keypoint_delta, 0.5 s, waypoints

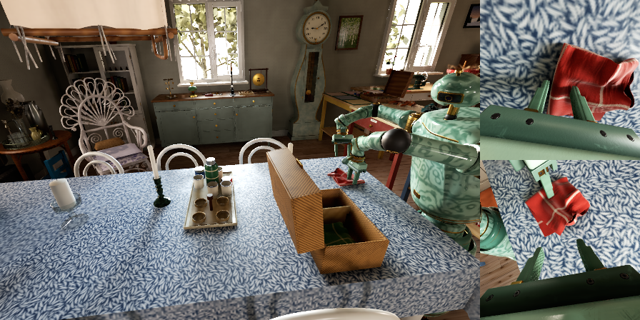R 600 595 1240, -9 82 -57, -99 0 15, 60. L 585 656 1050, -1 100 2, -19 -2 98, 39. Base. Camera 683, -1 44 90, 100 3 0

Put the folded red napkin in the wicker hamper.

R500500500 L500513499499500501500501502
